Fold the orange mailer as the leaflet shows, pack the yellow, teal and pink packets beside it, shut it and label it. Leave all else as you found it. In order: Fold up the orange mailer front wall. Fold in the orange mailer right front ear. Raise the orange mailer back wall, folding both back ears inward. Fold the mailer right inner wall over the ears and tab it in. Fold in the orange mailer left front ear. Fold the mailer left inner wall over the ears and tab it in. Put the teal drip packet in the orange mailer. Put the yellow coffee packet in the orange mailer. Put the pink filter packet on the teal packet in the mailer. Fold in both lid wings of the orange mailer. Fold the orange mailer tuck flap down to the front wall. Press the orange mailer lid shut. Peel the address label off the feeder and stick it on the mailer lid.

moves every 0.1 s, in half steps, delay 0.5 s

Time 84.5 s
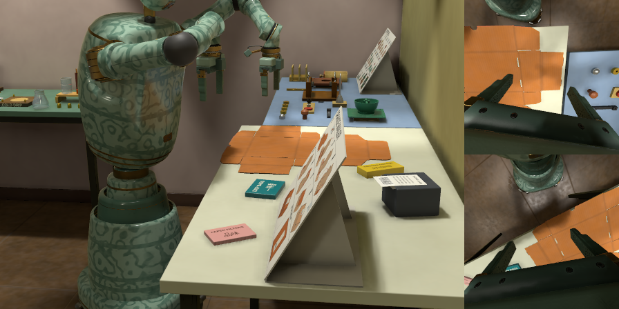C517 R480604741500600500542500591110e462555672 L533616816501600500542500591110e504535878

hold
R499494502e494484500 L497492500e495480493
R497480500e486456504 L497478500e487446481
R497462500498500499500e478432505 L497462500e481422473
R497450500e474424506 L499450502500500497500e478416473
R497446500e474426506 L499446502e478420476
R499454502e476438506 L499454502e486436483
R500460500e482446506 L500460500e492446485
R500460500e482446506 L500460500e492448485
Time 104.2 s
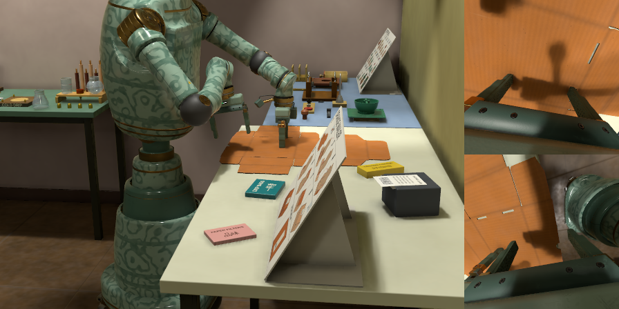C517 R496639755517598497403518518100e470602689 L539651775501600500518500598110e526594846

hold
R501500498
hold
hold
hold
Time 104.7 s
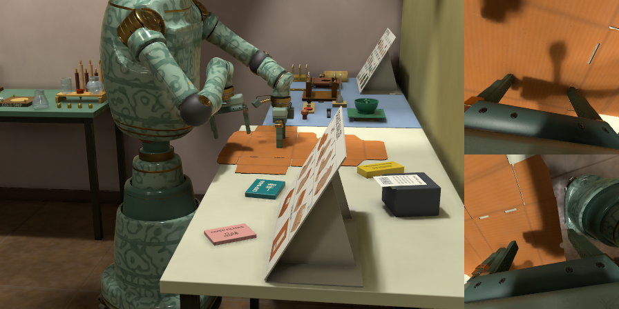C517 R496640755517598497403518518100e470602689 L539651775502600500518500598110e526594847

R504534495500498500500
R504566493
R501566493500498500500
R503546497
R510524498
R517508496
R520500496
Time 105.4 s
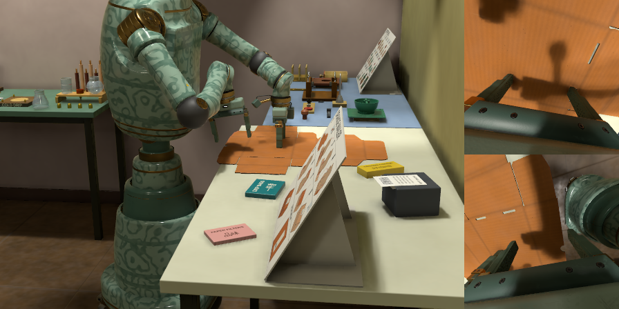C517 R496647754517598497403517518100e465606689 L539651775501600500518500598110e526594847

R518498497
R518486497
R518472497
R521466497 L490524505
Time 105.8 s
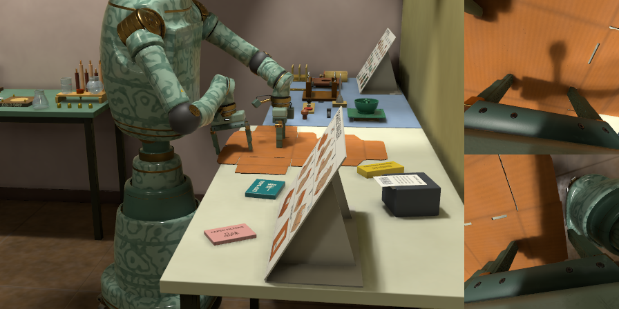C517 R498653754517598497403517517100e462607690 L539651775501600500518500598110e526594847

R523464498
R528462498501502498500
R534460497506500500495
R541462495510500501500e514486493
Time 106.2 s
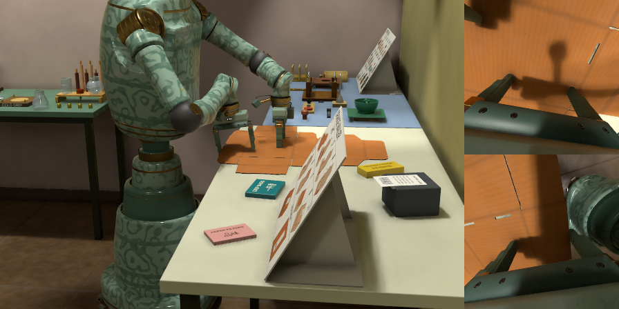C517 R500650753516599497403516516101e464606689 L539651775501600500517500599110e526594847

R545466494514502502487
R546474492517502504500
R546478492520500507487
R543488492520498504500
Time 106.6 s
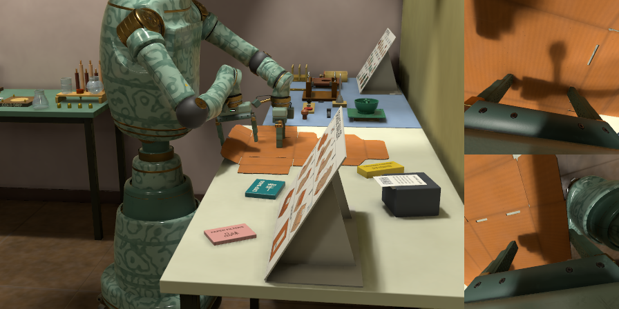C517 R504642753514599500402514516097e469602688 L539651775502600500517500599110e526594847

R542502491518500500492
R540510490518500497500
R540518490518500497495
R539526491514500496500
